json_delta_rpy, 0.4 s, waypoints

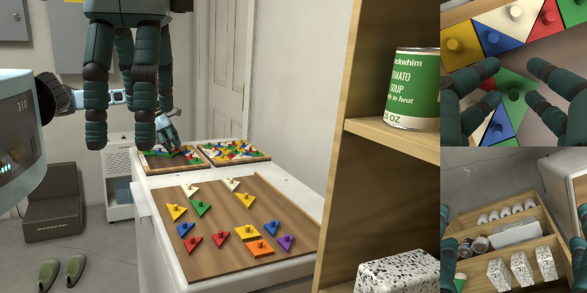R 406 -266 399, 0 0 -100, 0 100 0, 112, tips 19 -66 131, 19 66 131, -19 66 131, -19 -66 131. L 336 653 53, 42 -1 -91, -2 -100 0, 23, tips 19 19 131, 19 -19 131, -19 -19 131, -19 19 131. Base. Camera 474 -575 473, 4 95 -32, 100 -3 2

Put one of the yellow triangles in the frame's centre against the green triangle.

{"right": {"position": {"x": 0.0, "y": -0.1, "z": 0.0}, "rotation": {"roll": 0.1, "pitch": -0.1, "yaw": 0.0}}, "left": {"position": {"x": 8.2, "y": -61.5, "z": 40.4}, "rotation": {"roll": 0.0, "pitch": 0.0, "yaw": -9.7}, "thumb": {"thumb_x": 0.0, "thumb_y": 0.1, "thumb_z": 0.0}, "index": {"index_x": 0.0, "index_y": -0.1, "index_z": -0.1}, "middle": {"middle_x": 0.0, "middle_y": -0.8, "middle_z": 0.2}, "ring": {"ring_x": 0.0, "ring_y": -0.2, "ring_z": 0.1}}, "base": {"forward": -0.1, "left": 0.2, "turn_left": 0.0}}
